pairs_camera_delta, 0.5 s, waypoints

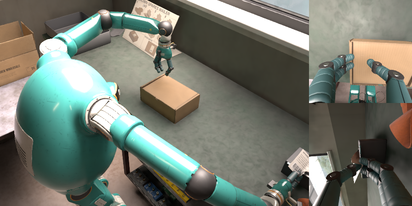R 533 269 1087, 76 -37 54, -6 78 62, 0, tips 0 -6 144, 12 5 144, -12 2 143. L 47 -164 1497, -1 77 64, 69 47 -55, 30, tips 0 24 145, 12 -23 147, -12 -23 147. Base. Camera 982, 0 -76 -64

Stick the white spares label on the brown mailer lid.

R: position x=-4 y=-14 z=-15 rotation rx=-2.0 ry=-1.7 rz=+2.0 grip=+1 thumb thumb_x=+0 thumb_y=+10 thumb_z=-5 index index_x=+0 index_y=-7 index_z=-3 middle middle_x=+0 middle_y=-9 middle_z=-5 | L: position x=+0 y=+0 z=+0 grip=+1 thumb thumb_x=+0 thumb_y=+0 thumb_z=+0 index index_x=+0 index_y=+0 index_z=+0 middle middle_x=+0 middle_y=+0 middle_z=+0
